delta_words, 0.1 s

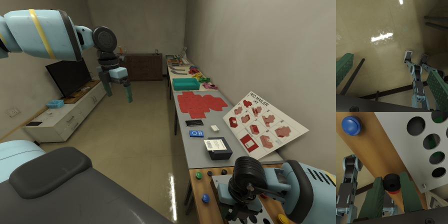R 214 525 104, -5 98 -21, 98 1 -21, 24. L -212 234 433, 0 100 0, 89 0 -45, 110. Base. Camera 647, 0 59 81, 100 0 0

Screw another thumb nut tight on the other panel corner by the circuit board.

R right 21 up 5 near 51 tipnear 1 ccw 5 close 6 L up 1 tipaway 0 B500500500
